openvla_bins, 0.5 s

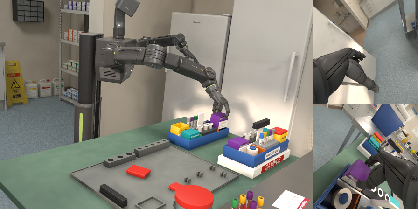R 305 50 1580, -9 96 25, 71 24 -67, 49, tips 13 9 104, 20 70 105, 5 71 105, -8 35 47, -18 35 42. L 221 -246 2178, -9 96 26, -98 -13 13, 81, tips 13 10 103, 18 -89 104, 3 -90 105, -11 -90 102, -24 -88 86. Base. Camera 552, 9 -96 -27

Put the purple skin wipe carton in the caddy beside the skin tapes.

126 152 135 128 128 128 107 128 128 128 128 128 128 128 128 128 128 128 128 128 128 128 128 128 128 128 128 128 255 128 128 128 128 128 128 128 128 128 128 128 128 128 128 128 128 128 128
